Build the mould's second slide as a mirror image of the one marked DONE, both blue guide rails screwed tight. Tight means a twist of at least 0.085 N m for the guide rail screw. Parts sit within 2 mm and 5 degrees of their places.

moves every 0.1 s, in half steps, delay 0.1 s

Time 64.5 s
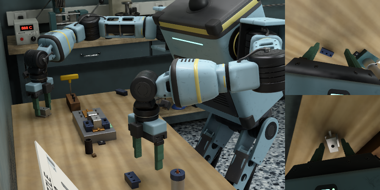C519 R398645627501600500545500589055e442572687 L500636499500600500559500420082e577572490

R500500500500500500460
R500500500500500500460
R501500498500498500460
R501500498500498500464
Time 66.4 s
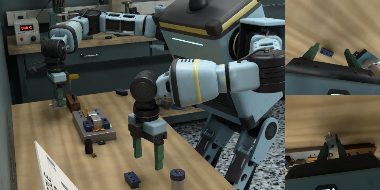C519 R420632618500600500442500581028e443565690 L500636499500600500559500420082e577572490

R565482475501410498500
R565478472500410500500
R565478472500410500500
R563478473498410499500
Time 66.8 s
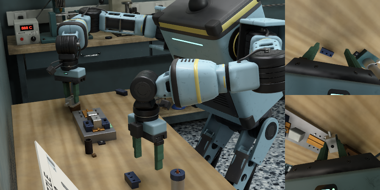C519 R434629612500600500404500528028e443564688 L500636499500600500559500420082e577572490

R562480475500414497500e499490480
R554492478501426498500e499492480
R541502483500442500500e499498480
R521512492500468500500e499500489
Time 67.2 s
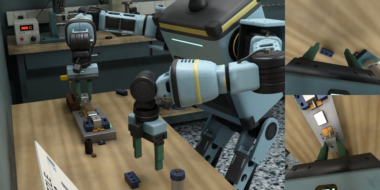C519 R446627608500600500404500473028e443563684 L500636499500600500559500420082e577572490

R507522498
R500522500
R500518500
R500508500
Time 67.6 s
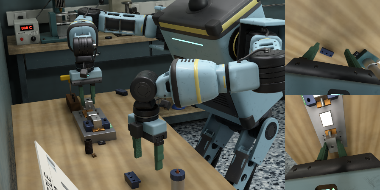C519 R447632607500600500405500469028e442564683 L500636499500600500559500420082e577572490

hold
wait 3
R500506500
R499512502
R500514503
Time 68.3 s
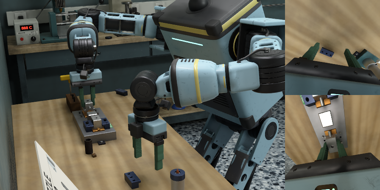C519 R447633607500600500405500469028e442565683 L500636499500600500559500420082e577572490

R499510502
R500510500
R500508500
hold
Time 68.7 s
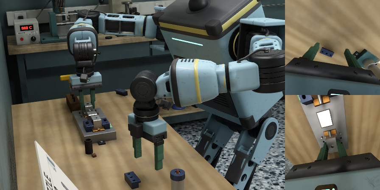C519 R446636608500600500405500469028e442567683 L500636499500600500559500420082e577572490

R500500500
hold
hold
R500502500500500500511 L485496492500508500500
L469490484500516500500
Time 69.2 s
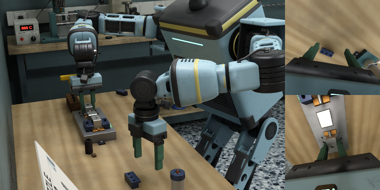C519 R446636607500600500405500469036e442567683 L499636498500600500558500418082e576572490

L449486476501526498500
R500502500 L440486471500532500500
L453502477500526500500
R500500500 L477518487500514500500
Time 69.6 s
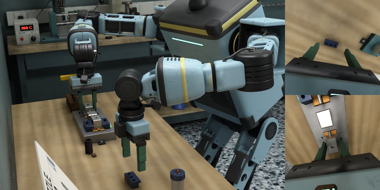C519 R446636608500600500405500469039e442567683 L488634493500600500541500409082e566572493

R502490501 L491518495
R502482501
R500472500 L500500500
R500462500
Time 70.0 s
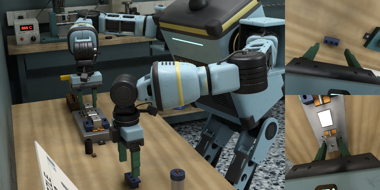C519 R447633608500600500405500469039e442566684 L487636493500600500539500408082e564573494

R499452510500502500500
R500448527500506500500
R500452543500510500500
R499464552500512500500
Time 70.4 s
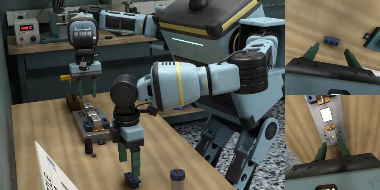C519 R447623613500600500404500473039e444562690 L487636493500600500539500408082e564573494

R500476545501510498500e510490543
R499484528501508498500e507492528
R499492513500504500500e504494514
hold
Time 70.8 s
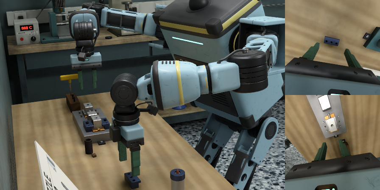C519 R446619620500600500402500478039e445560697 L487636493500600500539500408082e564573494

hold
hold
L503514505
L505528510500502500500
L506538508
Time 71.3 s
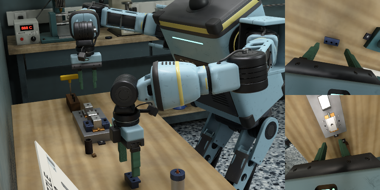C519 R446619620500600500402500478039e445560697 L487638493500600500539500408082e565574494

L503538505
L502536504
L502530501
L500516500
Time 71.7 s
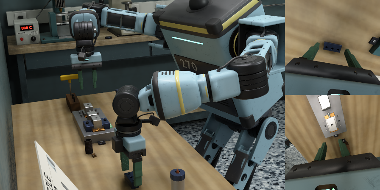C519 R446619620500600500402500478039e445560697 L488646495500600500538500408082e565577494

L500506500
hold
L500500500500500500460
L500500500500500500460
L500500500500500500460
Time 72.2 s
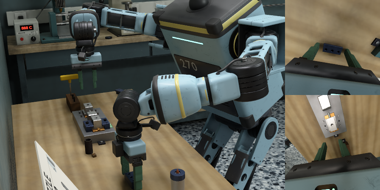C519 R446619620500600500402500478039e445560697 L488647494500600500538500408075e564578494

L500500500500500500460
L500500500500500500460
L500500500500500500490
L500500500500500500490
L500500500500500500490
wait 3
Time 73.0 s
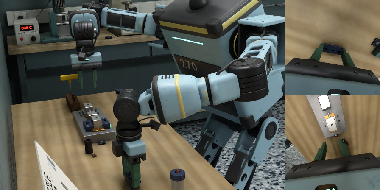C519 R446619620500600500402500478039e445560697 L488647494500600500538500408056e564578494

hold
R500482500 L500484500
R500464500 L500464500
R500458500 L500440500
R500464500 L500426500
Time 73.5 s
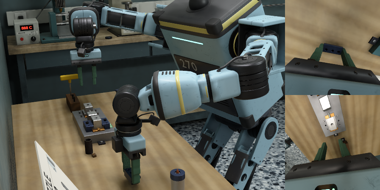C519 R446613620500600500402500478039e446558697 L488641494500600500538500408056e565575494

R500478500 L499420502
L499424502e503464500
Re501496498 L500442500e499466502
L500460500e499480502
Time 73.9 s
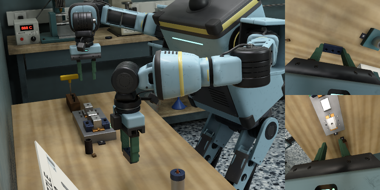C519 R446611620500600500402500478039e446557697 L488626494500600500538500408056e566568494

L498476499e499490502
hold
hold
hold
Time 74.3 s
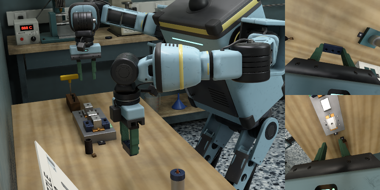C519 R446610620500600500402500478039e446556697 L488623494500600500538500408056e566567494

hold
B500499494
B499496484
B498493472
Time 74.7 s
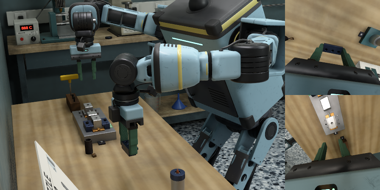C519 R446610622500600500402500480039e447556700 L485623496500600500536500407056e563567495

L499498504 B498491461
B497489451
B496487442
B496485435
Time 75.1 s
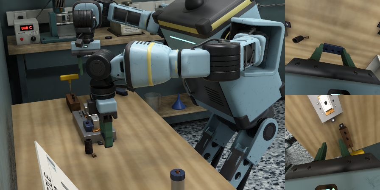C519 R444610645500600500400500494039e456556721 L466623514500600500523500403056e542567502

B496483429
B495482424
B494482421
B494482420
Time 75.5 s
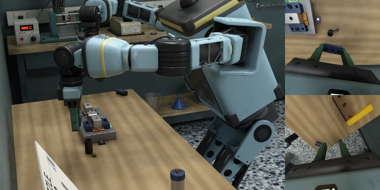C519 R448611681500600500401500516039e477556752 L440623549501600500501500400056e512567519

B495482421
B495483423
B495484428
B496485433
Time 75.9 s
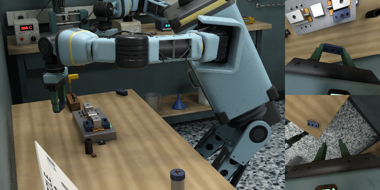C519 R460611715500600500408500538039e505556779 L422623589500600500478500402056e486567544

B496486441
B497488449
B498491459
B498493470
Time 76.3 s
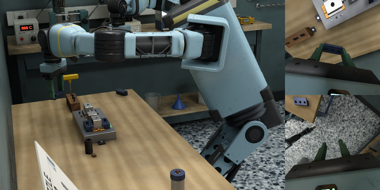C519 R473611737500600500415500552039e527556792 L416623618500600500463500407056e471567563

B499496481
B500498492
hold
hold
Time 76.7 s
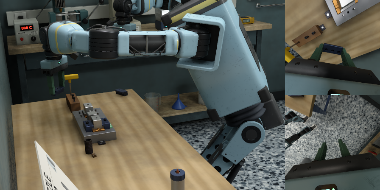C519 R476610741500600500417500555039e532556795 L415623625500600500460500408056e469567568

hold
hold
hold
hold
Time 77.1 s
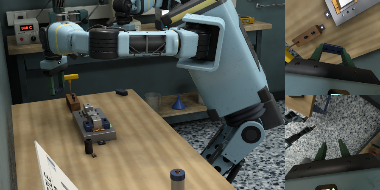C519 R476610741500600500417500555039e532556795 L415623624500600500460500408056e469567568

L511498491500490500500
L524498479500476500500
L541498462500460500500
L556498448500446500500
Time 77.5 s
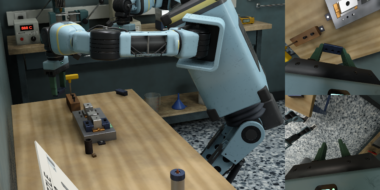C519 R476610741500600500417500555039e532556795 L420623620500600500476500403056e472567562

L568496438500434500500
L574496434500430500500
L563502446501442498500
L544510462501460498500
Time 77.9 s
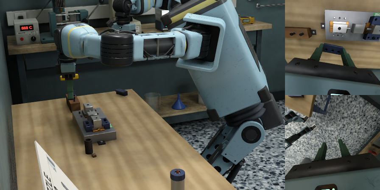C519 R476610741500600500417500555039e532556795 L434623607500600500522500402056e483568546

L521520482500478500500e520504477
L505524494e507504492
L500522500e497502503
L499516502
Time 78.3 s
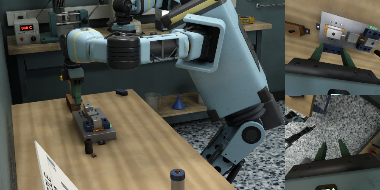C519 R476610741500600500417500555039e532556795 L437627605500600500531500405056e485568543

L500512500
hold
hold
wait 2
L505506504
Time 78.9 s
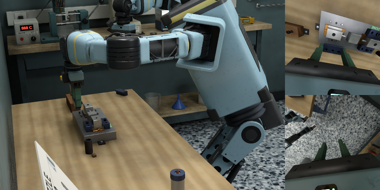C519 R476610741500600500417500555039e532556795 L437629605500600500531500405056e485569543

L509516508
L511522509
L509522508500502500500
L505520504
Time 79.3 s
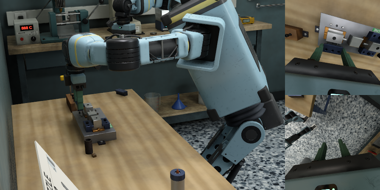C519 R476610741500600500417500555039e532556795 L438633606500600500531500405056e485570544

L503520503
L502516501
L500512500
L500510500
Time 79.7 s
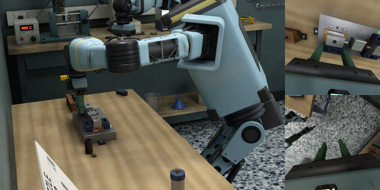C519 R476610741500600500417500555039e532556795 L439637606500600500530500405056e484572544

L500510500
L500510500
L500510500
L500506500
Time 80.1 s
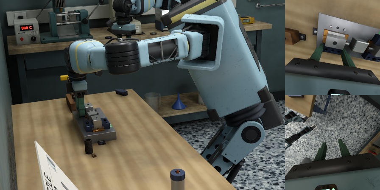C519 R476610741500600500417500555039e532556795 L439639607500600500530500405056e484573544

hold
hold
R506500508500504500500 L500504500500500500511
R514500515500508500500
R517500517500508500500
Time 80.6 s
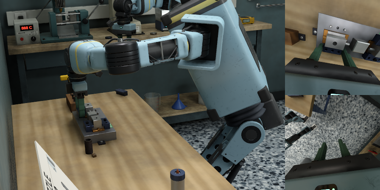C519 R478611743500600500418500558039e534557796 L439640607500600500530500405067e484573544

R515500516500508500500
R511500509
L500496500
L500480500
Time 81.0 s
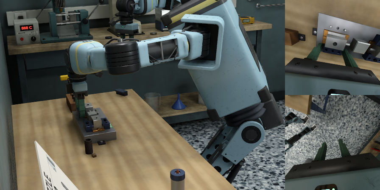C519 R480611745500600500420500560039e536557798 L439640607500600500530500405067e484573544

L502462501500500500515
L505444510500498500500
L510438522500496500500
L522456554500492500500e479474527
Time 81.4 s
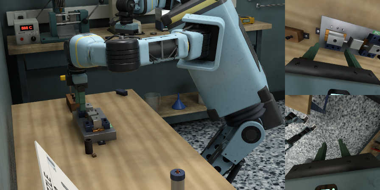C519 R480610745500600500420500560039e536557798 L440629609499600500532500405082e484569544

R499500502 L534482583501488498500
L542500604500484500500
L545510609500482500500
L545510612500482500500e450494578
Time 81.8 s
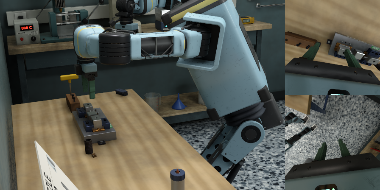C519 R480611745500600500420500560039e536557798 L448628629499600500542500409082e475567556

L545510612501484498500e453494584
L548510612501484498500e457496588
L547508613503482500500e462498597
L547512610501482498500e467504604
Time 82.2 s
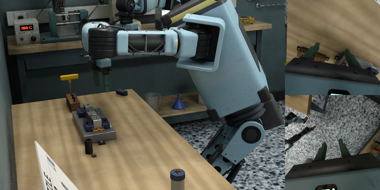C519 R480610745500600500420500560039e536557798 L459630652500600500553500415082e466566575

L547512610500482500500e474500608
L547512610500482500500
L545512609502482501500
L540518597501486498500
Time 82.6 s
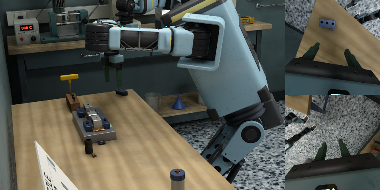C519 R480611745500600500420500560039e536557798 L469633676500600499564499423082e462567599

L532520579503488500500
L520526547
L510528519500496500500
L502518504
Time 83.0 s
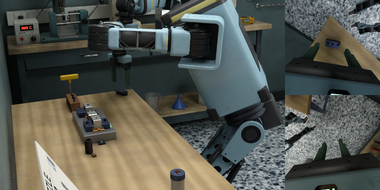C519 R480611745500600500420500560039e536557798 L474638687500600500569500427082e462571611

L500508500
hold
hold
hold
L500510497
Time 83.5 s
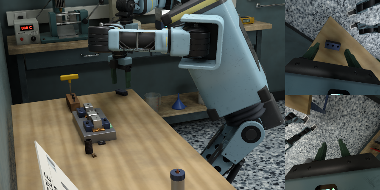C519 R480610745500600500420500560039e536557798 L474639687500600500569500427082e462571611

L500522497
L500530497
L500530497
L500528497
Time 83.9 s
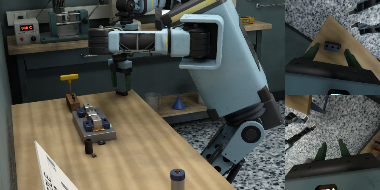C519 R480610745500600500420500560039e536557798 L474644686500600500569500427082e462574611

L500522500
L500512500
L500504500
hold
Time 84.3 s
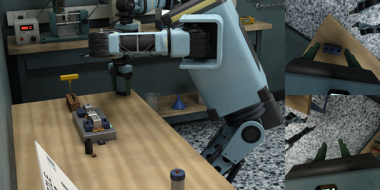C519 R480610745500600500420500560039e536557798 L474647686500600500569500427082e462576611

L500500500500500500460
L500500500500500500460
L500500500500500500460
L500500500500500500460
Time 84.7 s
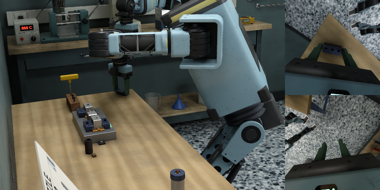C519 R480610745500600500420500560039e536557798 L474647686500600500569500427056e462576611

L500500500500500500490
L500500500500500500490
L500500500500500500490
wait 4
L500492500
L500482497
L496464483502504501500
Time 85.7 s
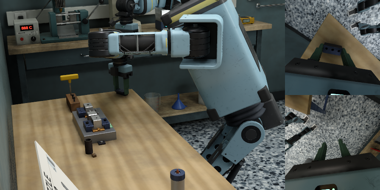C519 R480611745500600500420500560039e536557798 L474646686500600500569500427056e462575611

L489452461502508501500e497464458
L478454425500512500500e498464421
L472468396498516499500e503476394
L470474380498520499500e512484380
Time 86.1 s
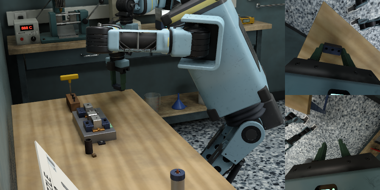C519 R480611745500600500420500560039e536558798 L470637672500600500562500422056e462569595

L468474379500520500500e523484377
L468474379500520500500e533486380
L468474379497520500500
L468474379497520500500
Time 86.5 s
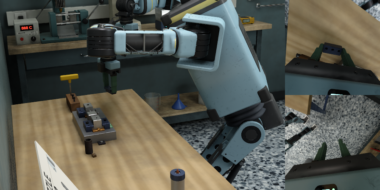C519 R480610745500600500420500560039e536557798 L463632646500600500550500413056e468566569

L467474377500520500500
L468474379500520500500
L470476383497520500500e565498414
L475486404497516500500e553496440
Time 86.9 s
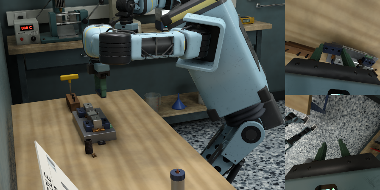C519 R480610745500600500420500560039e536557798 L456626620500600500536500407056e482567547

L482500433500512500500
L491514465
L496522489
L500524500497500500500
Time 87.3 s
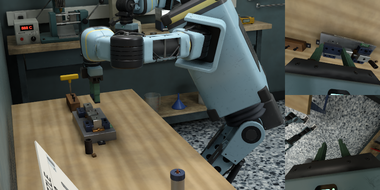C519 R480610745500600500420500560039e536557798 L453629611500600501531501405056e487568541

L500518503
L500510503
L500504500
hold
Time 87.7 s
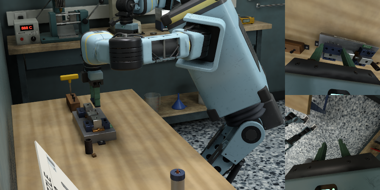C519 R480610745500600500420500560039e536557798 L453631611500600500531500405056e487569541

hold
hold
L501506498
L501516498
L501520498
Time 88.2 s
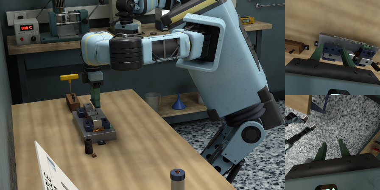C519 R480610745500600500420500560039e536557798 L453633611500600500531500405056e487570541

L500520500
L500516500
L500512500
L500510500
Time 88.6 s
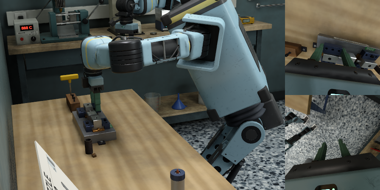C519 R480610745500600500420500560039e536557798 L453637611500600500531500405056e487571541

L500510500
L500512500
L500510500500502500500
hold
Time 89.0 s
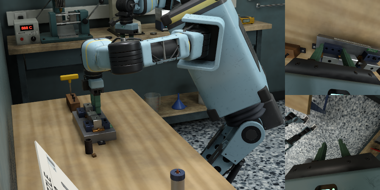C519 R480610745500600500420500560039e536557798 L453639611500600500531500405056e486572541

hold
hold
L500504500500500500511
hold
hold
